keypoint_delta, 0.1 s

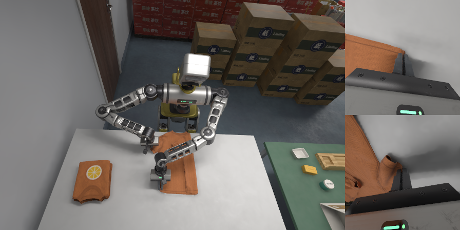R -40 1076 570, 7 99 14, -100 7 -2, 3. L 35 1075 305, 5 90 -43, -100 5 -1, 4. Base. Camera 1892, 8 78 62, 100 -10 0

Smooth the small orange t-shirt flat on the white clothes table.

R501501500505500501496500501 L502502499496500501505500501 B500500500
